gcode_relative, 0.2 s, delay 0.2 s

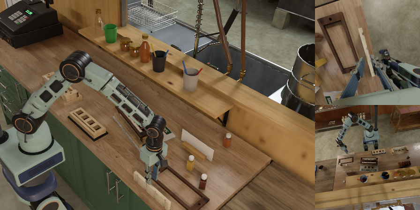R 299 -449 1015, -1 1 -100, -100 1 1, 24. Base. Camera -349 -1091 2103, 57 55 -61, 72 -69 4

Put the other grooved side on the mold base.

G91 G1 X0.7 Y0.5 Z-1.6
